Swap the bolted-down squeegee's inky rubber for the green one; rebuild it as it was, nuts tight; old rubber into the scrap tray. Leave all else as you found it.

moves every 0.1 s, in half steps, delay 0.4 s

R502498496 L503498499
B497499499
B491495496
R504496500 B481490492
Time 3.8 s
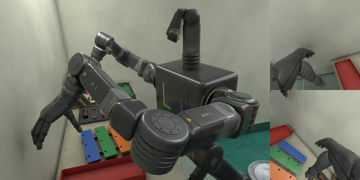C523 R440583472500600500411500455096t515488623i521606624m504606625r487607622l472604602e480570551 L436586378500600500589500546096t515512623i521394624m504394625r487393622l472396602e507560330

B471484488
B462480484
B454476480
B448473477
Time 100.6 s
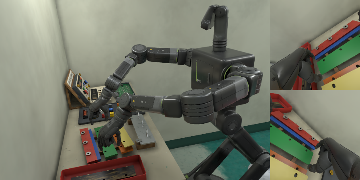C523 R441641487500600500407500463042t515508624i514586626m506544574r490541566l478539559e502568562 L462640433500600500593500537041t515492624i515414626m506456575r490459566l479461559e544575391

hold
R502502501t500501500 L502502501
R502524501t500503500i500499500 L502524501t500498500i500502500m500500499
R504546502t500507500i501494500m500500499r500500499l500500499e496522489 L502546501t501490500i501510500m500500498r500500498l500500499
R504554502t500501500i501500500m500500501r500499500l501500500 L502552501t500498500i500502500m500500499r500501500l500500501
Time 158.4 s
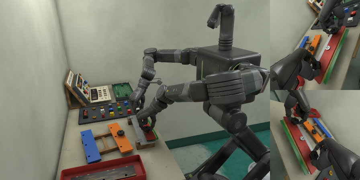C523 R496637503500600500427500432015t511527624i518567625m507545563r490543556l478542551e523581598 L504637459500600500593500464016t516474624i515432625m507455562r490457556l478458550e561558385

R501498503500528500500t518541479 L504498500500560500500t500482495i503522493r500499498l500500499
R501498503500530500500 L504496500500562500500t500481494i501523492r500500499
R501498503500528500500 L504496500500558500500t503477493i500528490l501500500e504500497
R502498501502526501500 L501496498500554500500t504472490i505532487m500500501r500500501l501500501e506544479
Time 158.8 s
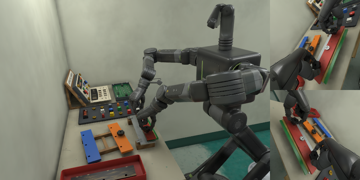C523 R496637503500600500426500433015t511527624i518567625m507545563r490543556l478542551e523581598 L504637459500600500592500461015t516474624i515432625m507455562r489457556l478458550e562558385

R503498499502526501500 L503496499502554501500t503468487i507535485e507582468
R503498499502522501500 L503496499502560501500t503462483i508539481e502606474
R502498501500514500500 L503496499500574500500e496616487
R502498501 L503496499500580500500
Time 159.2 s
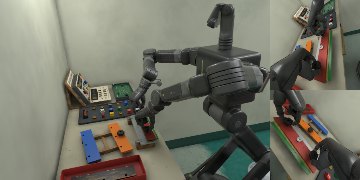C523 R495637503500600499415500447015t512527624i517568625m507545563r490543556l478542551e521581596 L504637459500600499570499429016t516474624i514431625m507455561r490457555l478458549e563552386

L504496500502558501500t500471489i506533486
Lt499479493i505526491m500500499r500500499
Lt499481494i504523492
Lt500479493i503525491
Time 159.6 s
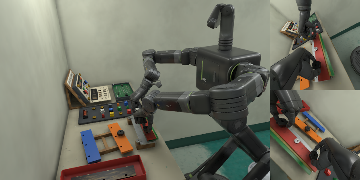C523 R495637503500600500410500457015t511527623i517568625m507545563r490543556l478542551e520582593 L504637459501600500530499405015t517473624i515432625m507455562r490456556l478458550e562575382

Lt502473491i504530488m500500501
R502498501500516500500 L503496499497524501500t504468488i506535485
R502498501501532498500 L501496498497564501500t505464485i507538482
R502498501501546498500 L501496498500596500500t505461482i508542478r500500501
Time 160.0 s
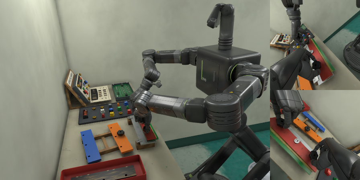C523 R495637503500600500410500457015t511527624i517568625m507545563r490543556l478542551e520582593 L504637459500600501512501401016t515474624i516431625m507455562r490456555l478458550e561577383

R502498501500550500500 L503496499500610500500e438516574
R502498501502540501500 L503496499500586500500t504465485i506539481
R504498502502524501500 L504496500500546500500t503473490i505532487m500500499r500500499
Lt502481494i503524492l500500499
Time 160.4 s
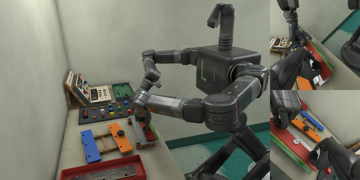C523 R495637503500600500407500464015t511527623i517568625m507545563r490543556l478542551e519582592 L505637459500600500496500400015t515474624i515432625m507455562r490457555l478458550e558579386

L503496499i503523492
Ll501500500
Lt503476492i504527490m500500501l500500501
Rt516530488i502470488 L503496499t504470489i506533486
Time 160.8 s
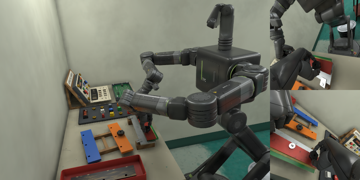C523 R495637503500600500401500487014t508527623i518568625m507545563r490543556l478542551e516584586 L504637459501600500444501417015t515474624i516432625m507455562r490457556l478458550e549581396

Rt506509498i500491498 L503496499499500502500t505466487i507536484l500500501
Rt500499500i499501500 Lt505462484i508539481
R502498501500506500500t500499500i499502500 Lt505460482i508541479
Rt501498500i499502500
R503496499500504500500t501498500i500501500 Lt505464485i507538482
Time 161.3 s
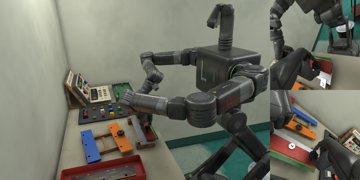C523 R495637503500600500401500488014t508527623i519568625m507545563r490543556l478542551e516584585 L504637459501600500443501418016t515474624i515432625m507455562r490457555l478458550e549581397

R504488502t502492500i499505500m500499502r500499502l500499501 Lt504472490i505531487m500500499l500500499
R501462512t505487501i498513500m500499506r500499504l501498503 Lt503480494i503524492m500500498r500499499
R496442530t505490501i497512500m500498507l501498506 Lt502481494i502523492m500500499
R490448564500498500500t505495501i498505500m500499507r500499506l500500504e534468566 Lt504476492i503527490r499500500l501500500
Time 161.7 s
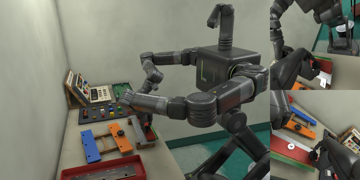C523 R495637503500600500400500491018t507525623i518571625m507545563r490543556l478542551e516584585 L504637459500600500443500418015t515474624i515432625m507455563r490457555l478458551e549581397

R485474593i499498500m500500505l500500502e555478592 Lt503482495i504520494m500500501
R481492600500496500500m500501504r500499505l500500502e565486595 Lt503478494i504524492r500500501
R486498582r500500502 L503496499t503474491i504529489
R493496546r500500502l500500502 Lt503469489i505532487l500500501
